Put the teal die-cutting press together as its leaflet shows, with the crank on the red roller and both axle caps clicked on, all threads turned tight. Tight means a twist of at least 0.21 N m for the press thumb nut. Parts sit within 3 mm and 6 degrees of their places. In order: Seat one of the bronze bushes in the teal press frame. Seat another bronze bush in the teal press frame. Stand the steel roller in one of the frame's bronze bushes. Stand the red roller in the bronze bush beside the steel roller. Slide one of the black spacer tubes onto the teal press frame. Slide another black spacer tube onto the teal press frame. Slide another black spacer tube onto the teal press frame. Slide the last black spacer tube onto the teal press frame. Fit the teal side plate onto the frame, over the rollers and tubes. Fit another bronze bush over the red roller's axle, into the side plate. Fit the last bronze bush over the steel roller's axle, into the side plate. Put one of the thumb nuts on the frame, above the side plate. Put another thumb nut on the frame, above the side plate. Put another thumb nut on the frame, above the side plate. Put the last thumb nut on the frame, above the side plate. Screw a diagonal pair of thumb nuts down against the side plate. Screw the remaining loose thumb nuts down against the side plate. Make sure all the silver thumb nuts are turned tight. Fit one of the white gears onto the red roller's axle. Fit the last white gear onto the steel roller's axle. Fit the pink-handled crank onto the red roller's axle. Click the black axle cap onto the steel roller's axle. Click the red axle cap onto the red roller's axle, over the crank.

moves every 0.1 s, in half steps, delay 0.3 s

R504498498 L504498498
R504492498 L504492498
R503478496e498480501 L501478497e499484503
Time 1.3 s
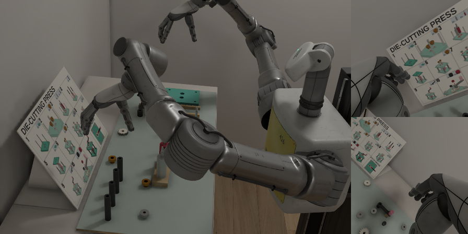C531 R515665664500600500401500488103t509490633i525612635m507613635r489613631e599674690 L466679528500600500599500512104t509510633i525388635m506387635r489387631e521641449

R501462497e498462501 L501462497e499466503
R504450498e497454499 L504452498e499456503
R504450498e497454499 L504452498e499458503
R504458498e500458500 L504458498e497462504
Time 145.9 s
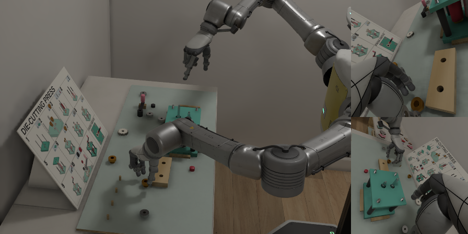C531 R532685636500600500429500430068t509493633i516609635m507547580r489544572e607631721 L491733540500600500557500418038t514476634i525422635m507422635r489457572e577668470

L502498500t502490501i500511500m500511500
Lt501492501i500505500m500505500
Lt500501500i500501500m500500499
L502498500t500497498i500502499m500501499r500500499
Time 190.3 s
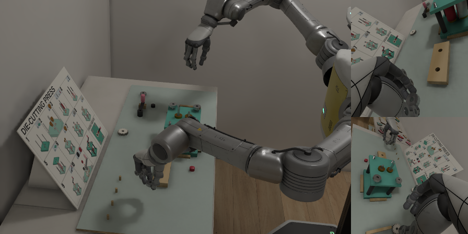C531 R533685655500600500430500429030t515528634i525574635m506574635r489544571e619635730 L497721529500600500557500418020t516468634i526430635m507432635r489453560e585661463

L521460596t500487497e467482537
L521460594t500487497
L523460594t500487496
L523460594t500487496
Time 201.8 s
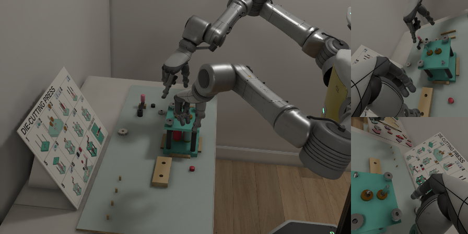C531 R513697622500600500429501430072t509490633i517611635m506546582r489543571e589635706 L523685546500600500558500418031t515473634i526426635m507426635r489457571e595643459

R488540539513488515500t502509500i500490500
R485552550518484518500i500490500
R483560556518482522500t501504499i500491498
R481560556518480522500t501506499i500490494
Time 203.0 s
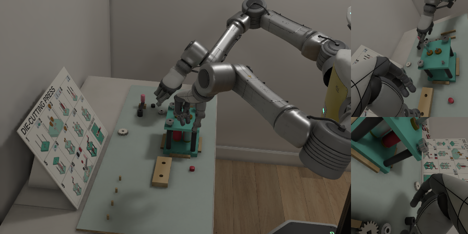C531 R501727650458588524454502411026t515521623i517580624m506547580r489543571e594655719 L523685546500600500558500418031t515473634i526426635m507426635r489457571e595643459

Rt501503497
hold
Rt501504499
Rt501503500
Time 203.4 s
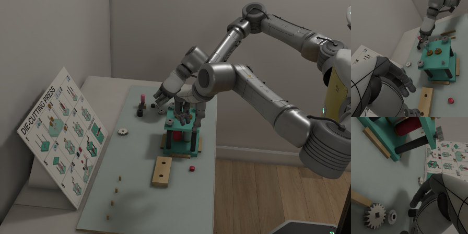C531 R500730653453585524458502409027t514519623i517578624m506547580r489543571e595659721 L524685546500600500558500418031t515473634i526426635m507426635r489457571e595643459

R502498502t500508499i501492498m500500498r500500499
Rt500501500i500501500m500500499
R500498502i500502500m500500501r500500501
Rm500500501r500500501
R502498500t500499500
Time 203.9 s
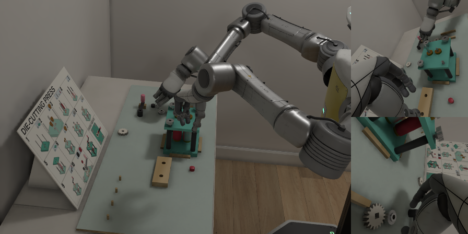C531 R500730653453585524457502410018t516526622i518574623m506547579r489543571e595659721 L523685546500600500558500418031t515473634i526426635m507426635r489457571e595643459

hold
R504504500
R506522501496500502500
R508536501494502503500
R506536503
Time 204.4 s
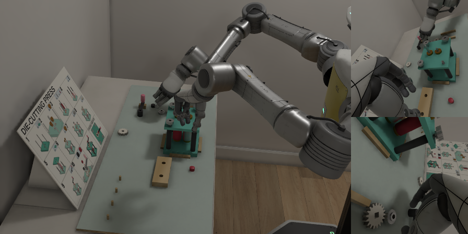C531 R500730653453585524457502410022t515524622i517578623m506547580r489543572e595659721 L523685546500600500558500418031t515473634i526426635m507426635r489457571e595643459

R504528502
R502520500500498502500
R502514498
R502508500
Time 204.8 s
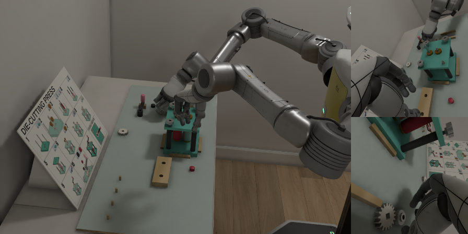C531 R501737654452585523456500410022t515524622i517578623m506547580r489543572e596667722 L523685546500600500558500418031t515473634i526426635m507426635r489457571e595643459

R502504500
hold
hold
Rt500503500i500498501
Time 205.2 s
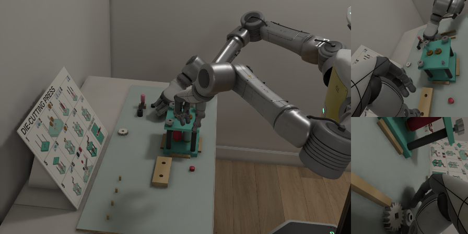C531 R501740653452585522457499410022t515524622i517578623m506547580r489543572e596669722 L523685546500600500558500418031t515473634i526426635m507426635r489457571e595643459

Rt501505500i500496501
hold
Rt501505500i501495500
Rt501505500i501494500
Rt501505500
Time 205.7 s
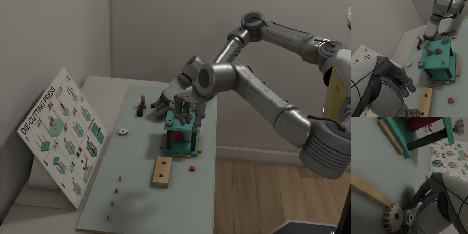C531 R501739653451585522457499409018t516527622i517576624m506547580r489543572e596669722 L524685546500600500558500418031t515473634i526426635m507426635r489457571e595643459

Rt501505500i501494499
Rt501505500i501493499
Rt500501500i500498499
Rt500503499i501495498m500500499r500500499
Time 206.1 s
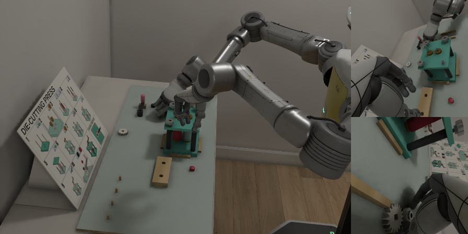C531 R501739653451584522458499409012t517532622i517574624m506547580r489543572e596669722 L524685546500600500558500418031t515473634i526426635m507426635r489457571e595643459

Rt500505498i501492497m500500497r500500497
Rt500505498m500500496
Rr500500497
Rt500505499m500500497r500500497
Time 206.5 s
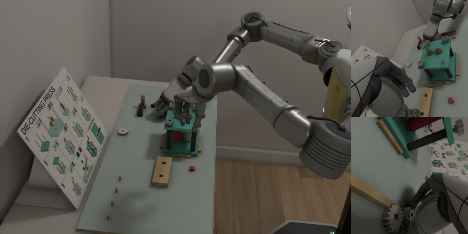C531 R500739653451585522457499410010t517534622i517574624m506547579r489543570e596669722 L523685546500600500558500418031t515473634i526426635m507426635r489457571e595643459

Rt500505499m500500497r500500497
Rt500505499m500500497r500500497
R502500502m500500497r500501497
R502494502m500500497r500501497
R502488502
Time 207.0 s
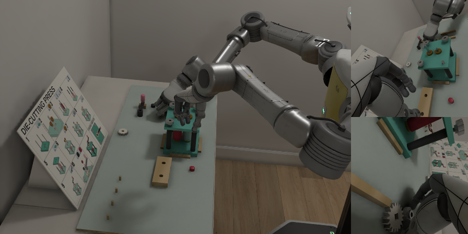C531 R500739653451585522457499410010t517534622i517573623m506547573r489543565e596669722 L524685546500600500557500418031t515473634i526426635m507426635r489457571e595643459

R502482502t500504499i501496499m500501497r500501498
R502478500t500503499i500497500m500501499
R502478500t500503499i500499500m500501501r500501501
R504476500t500503499m500500503r500500502
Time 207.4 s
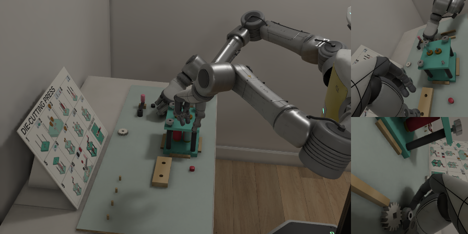C531 R501738653452585522457499410009t517534622i518571623m507547570r489545562e596667722 L523685546500600500557500418031t515473634i526426635m507426635r489457571e595643459

R502468500t500503499r500500503e500470498
R502464502t500503499m500499502e497468494
R502476500e495480492
hold
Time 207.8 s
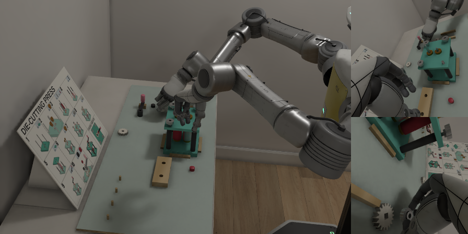C531 R501733653451585522457499410009t517534622i518572624m506548572r489545564e596663722 L523685546500600500558500418031t515473634i526426635m507426635r489457571e595643459

R502498500
hold
R502498502498502498500
R501498506495506490500
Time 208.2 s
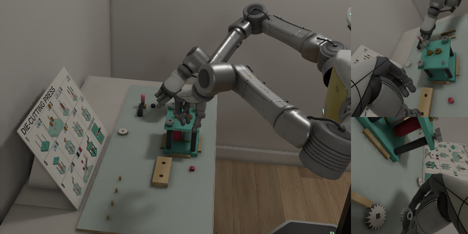C531 R501730653452585522457499410009t517534622i518572624m507547573r489545565e597660722 L523685546500600500558500418031t515473634i526426635m507426635r489457571e595643459

R501496512492512483500
R500494518488516477500
R500496522483518473500t500504498i500497499
R500496524481520474500t500505498r500500499
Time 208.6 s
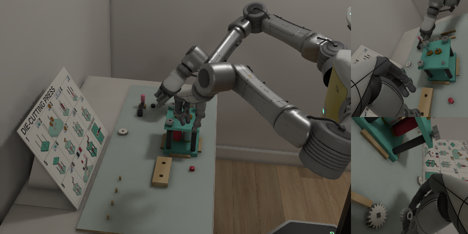C531 R501730655458588521453499412009t517534622i518572624m506547573r489545565e596657721 L523685546500600500558500418031t515473634i526426635m507426635r489457571e595643459

R498496524481520474500i501496499m500501499
R499496526481520474500t501505499i501495499m500501498r500500498
R500496524479520474500m500500497r500501497
R501496526477520474500t500506498m500500497
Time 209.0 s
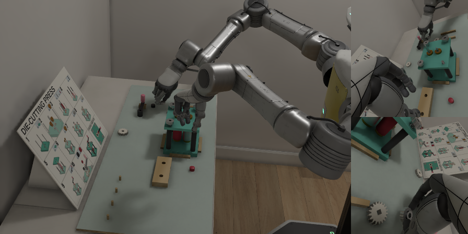C531 R501730659479597513441498419009t517534622i518572624m506547573r489545564e595650719 L524685546500600500558500418031t515473634i526426635m507426635r489457571e595643459

R502498526478520476500t501507498i501495499m500501497r500501498
R502498526478520476500t501506498
R501498526476520478500t500505498i500497499m501500500
R501498526474520478500t501504498m500499502r500499501
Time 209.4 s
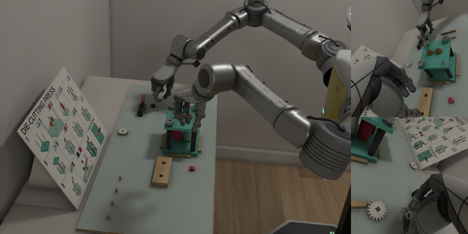C531 R501730664498600499430498429008t517535622i518571624m507548569r489546561e595652719 L523685546500600500558500418031t515473634i526426635m507426635r489457571e595643459

R501500528474520480500t500503499m500499503r500499503
R503502528472520481500m500500503r500499503
R503502528472520483500m500500503r500499503
R502504526472520483500
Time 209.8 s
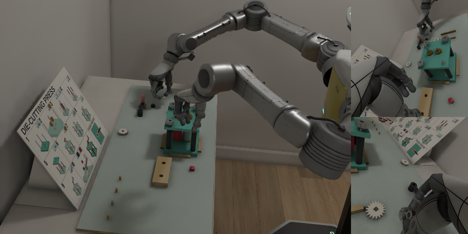C531 R502730669512597479420498441008t517535622i518571624m507548570r489546562e595658721 L523685546500600500558500418031t515473634i526426635m507426635r489457571e595643459

R504506526472520485500
R504506526470520485500e501534506
R505506528469520487500e503530506
R505506528469520489500e509544507 Le494502503
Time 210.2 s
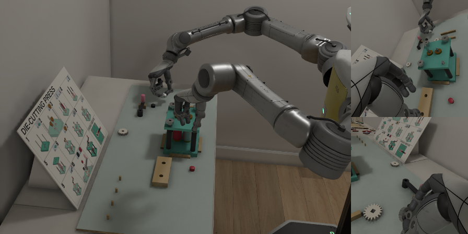C531 R502731674520588457411497454008t517534622i518571624m507548573r489545565e597664723 L523685546500600500558500418031t515473634i526426635m507426635r489457571e596643459

R505508528469520489500e515560513 Le494504503
R504508526469520489500e519568512
R506510524469518491500t500504498e521568510
R506512520475514494500e515560505
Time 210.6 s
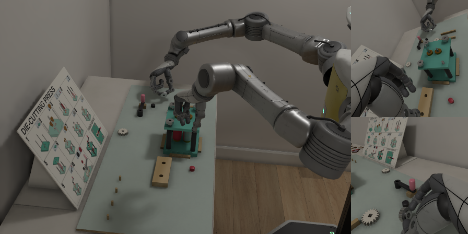C531 R503732679519574436405497468008t517534622i518571624m507548573r489545565e600673726 L523685546500600500558500418031t515473634i526426635m507426635r489457571e595643459

R505510512484510498500e508546501
R503504506492506499500
hold
hold
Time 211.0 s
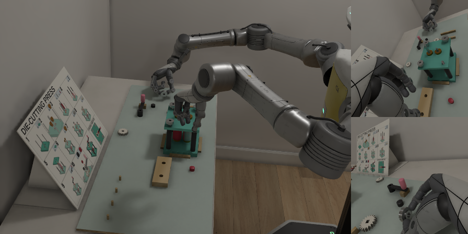C531 R503734682515561422402497479008t517534622i518571624m507548573r489545565e605684728 L523685546500600500558500418031t515473634i526426635m507426635r489457571e595643459

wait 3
R504498498
hold
hold
R502506500
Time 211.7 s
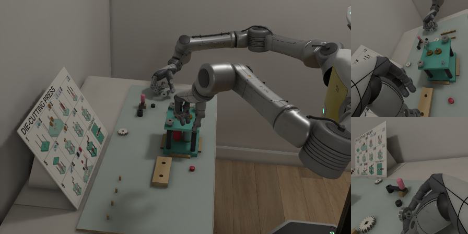C531 R503734683514560421402497480008t517534622i518571624m507548573r489545565e605685729 L523685546500600500557500418031t515473634i526426635m507426635r489457571e595643459

R502514498
R502514498
R502510498
R502506498
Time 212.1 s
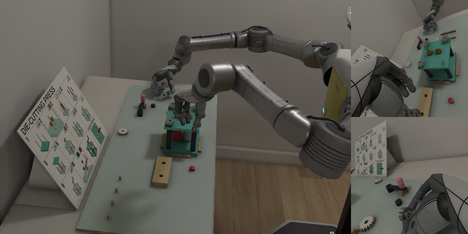C531 R503736682514560421402497480008t517534622i518571624m507548573r489545565e605686728 L524685546500600500558500418031t515473634i526426635m507426635r489457571e595643459

R502504500t500503500i500498500
Rt500501500i500499500
R502500500t500499500i500501500
hold
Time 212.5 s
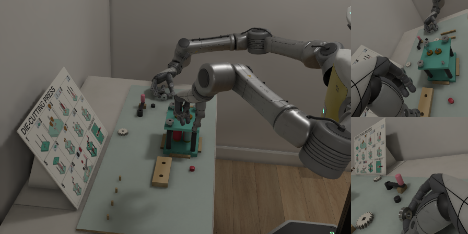C531 R503738682514560421402497480009t517534622i518571624m507548573r489545565e605687728 L524685546500600500557500418031t515473634i526426635m507426635r489457571e595643459

Rt500499500i500501500
R502500500498500500500t500498500i500501500
Rt499497500i499503500
Rt499492500i499507500m500500502r500500502
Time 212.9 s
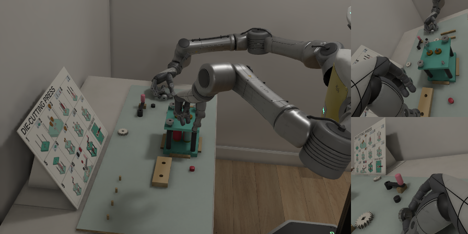C531 R503738682514560421402497480010t517533622i518572624m507548573r489545565e605687728 L524685546500600500558500418031t515473634i526426635m507426635r489457571e595643459

Rt498490500i499508500m500499505r500500503
Ri500505500m500499505r500501505
Ri500501500m500500504r500501506
Rm500500503r500500505
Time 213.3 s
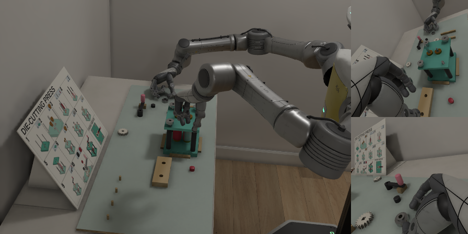C531 R503738682514559421402496480020t516526622i517578624m507547575r489544566e605688728 L524685546500600500558500418031t515473634i526426635m507426635r489457571e595643459

Rr500500505
R500498500m500500501r500499505
hold
R500494502
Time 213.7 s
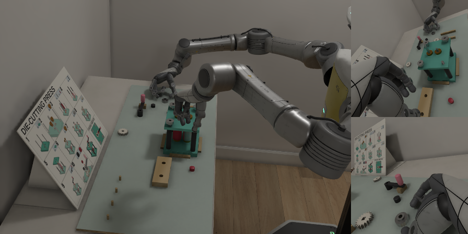C531 R503738683514560421402496480025t515522622i517580624m507547580r489544571e605687728 L524685546500600500557500418031t515473634i526426635m507426635r489457571e595643459

R503490506r501500501
R501482510r501500499
R500472516r500500497
R498462522
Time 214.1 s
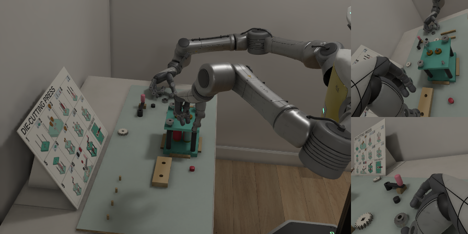C531 R503737683514559421402496480025t515522622i517580624m507547580r489543575e605687728 L523685546500600500558500418031t515473634i526426635m507426635r489457571e595643459

R497458526
R500470518r500500499
R501488506
hold
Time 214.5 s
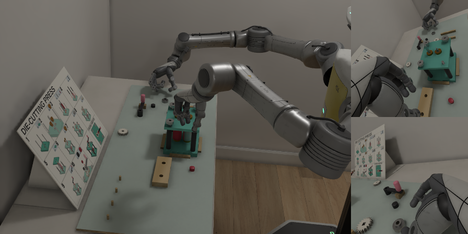C531 R502730688514559421402496480025t515522622i517580624m507547580r489543572e605684728 L524685546500600500558500418031t515473634i526426635m507426635r489457571e595643459

R502498500
R504498498502500500500t500502500i500498500
R505500485510494501500t500503500i500497499r500500499
R505502471520488504500t500501500i500499500r500501500
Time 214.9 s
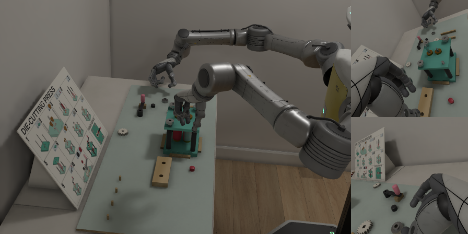C531 R502729689514559421402497480025t515522622i517580624m507547580r489543572e605684728 L523685546500600500558500418031t515473634i526426635m507426635r489457571e595643459

R508506461529482505500
R510508457533482505500e481470490
R508506459531482507500e483470490
R509506465525484508500e483480490
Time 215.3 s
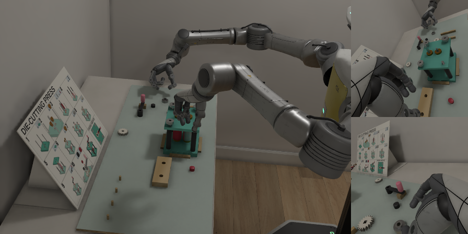C531 R503731684519569430404498472022t515524622i517578624m507547580r489544571e603681728 L523685546500600500558500418031t515473634i526426635m507426635r489457571e595643459

R506514479515490505500
R503522492
R502524500
R502520500
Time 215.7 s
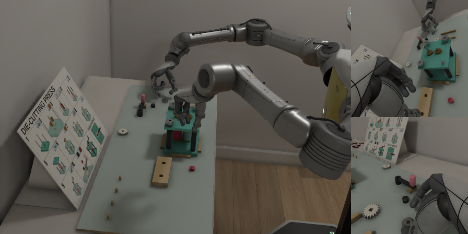C531 R504734678522581446408500461023t515523622i517578624m507547580r489544572e601676727 L524685546500600500558500418031t515473634i526426635m507426635r489457571e595643459

R502514500
R502510500
R502506500
R502504498
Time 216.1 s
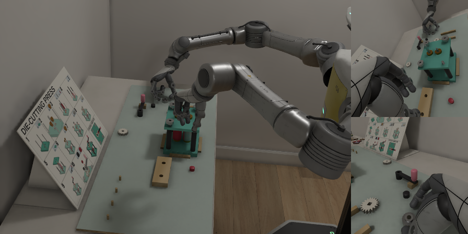C531 R504738678523581446408500461023t515523622i517578624m507547580r489544572e601679726 L523685546500600500557500418031t515473634i526426635m507426635r489457571e595643459

hold
Rt500502500i500498500
Rt501505500i501495500
Ri501495500
Rt501505500i501495500
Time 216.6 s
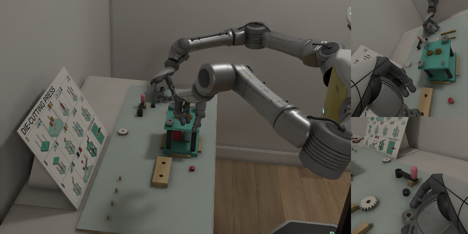C531 R504739678522581446408500461023t515523622i517578624m507547580r489544572e601680726 L524685546500600500558500418031t515473634i526426635m507426635r489457571e595643459

Rt501504500i501495500
Rt500504500i500495500
Rt501504500i500495500
Rt500501500i500498499
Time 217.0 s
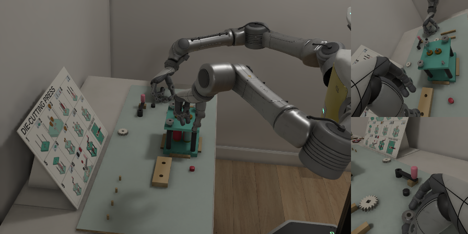C531 R504740678523581446408500461015t516528622i518572624m507547580r489544572e601680726 L523685546500600500558500418031t515473634i526426635m507426635r489457571e595643459

Rt500504499i501495498m500500498r500500497
Rt500505498i501494497m500500496
Rt500506498i501493497r500500497
Rt500506499i501494498m500500497r500500497
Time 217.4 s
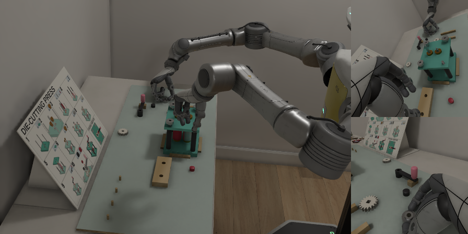C531 R504740678522581446408500461012t516530622i518570624m507547580r489544571e601680726 L524685546500600500558500418031t515473634i526426635m507426635r489457571e595643459

Rt500505499i501495498m500500497r500500497
Rt500503499i500497499m500500497r500500497
Rm500500497r500501497
R502492500m500501498
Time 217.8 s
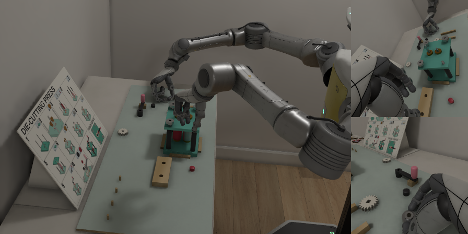C531 R504740678522581446408500461011t516530622i518569623m507547576r489544567e601680726 L523685546500600500558500418031t515473634i526426635m507426635r489457571e595643459

R504486500t500503500m500501500r500501500
R504480500
R502480500
R502480500
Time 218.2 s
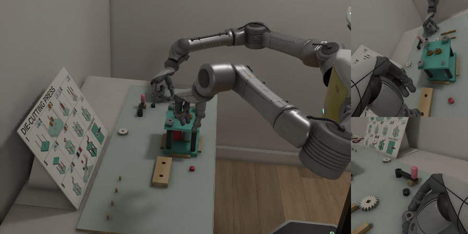C531 R504739678522581446408500461012t516530622i518569624m507547572r489545564e601679726 L523685546500600500558500418031t515473634i526426635m507426635r489457571e595643459

R502478500
R502468500
R502462500
R502472500
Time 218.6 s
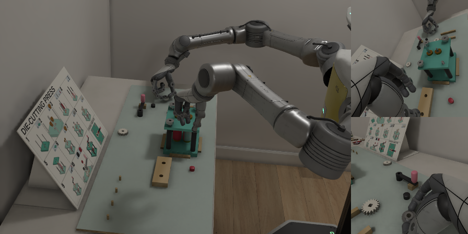C531 R505735678522581446408500461013t516529622i518569624m507548573r489545565e601677727 L523685546500600500558500418031t515473634i526426635m507426635r489457571e595643459

hold
hold
hold
hold
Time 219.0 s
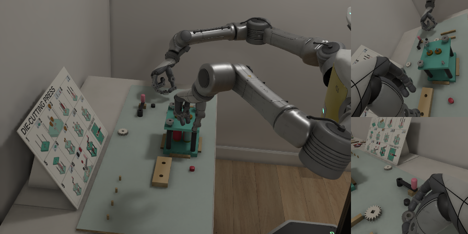C531 R505730678522581446408500461013t516529622i518569624m507548573r489545565e602675727 L524685546500600500558500418031t515473634i526426635m507426635r489457571e595643459

R504496500508502503500e496486498
R504496502519502506500
R504496502527502509500
R504496502533502513500
R504496504536502515500t500504499r500499501
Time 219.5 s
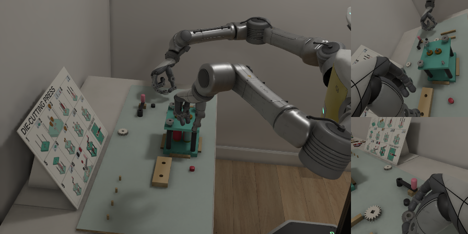C531 R504730678521583449408500462013t516529622i518569624m507548573r489545565e602672728 L523685546500600500558500418031t515473634i526426635m507426635r489457571e595644459

R506496503536502515500
R506498503535502513500t500505498r500500499
R506498503535502513500t500505498i501496499m500500499e498470496
R506500501535502513500t500506499i501495499m500500498r500501498
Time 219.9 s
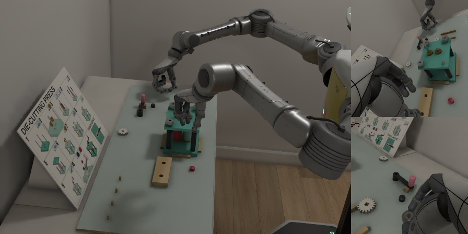C531 R505730680513595470407501463013t516530622i518569624m507548573r489545565e605664729 L524685546500600500558500418031t515473634i526426635m507426635r489457571e595644459

R506500501535502513500t500506499m500500497r500501498
R504500502535502513500t500506499i501494498r500501498
R504500504535502513500t500506498m500500498r500501498
R504502504535502513500t500506498m500501498
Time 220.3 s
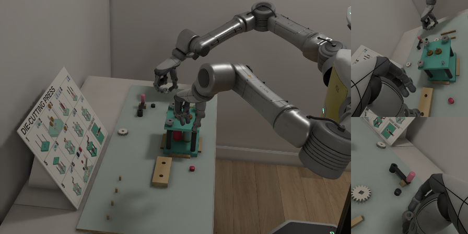C531 R505730682504600496406502465012t516530622i518569624m507548571r489545564e606659729 L523685546500600500557500418031t515473634i526426635m507426635r489457571e595643459

R504502504535502513500t500506498r500500499
R504502504537504510500t500505499r500500499e481508488
R504504504537504510500t500505499
R504502502535502511500t500505499
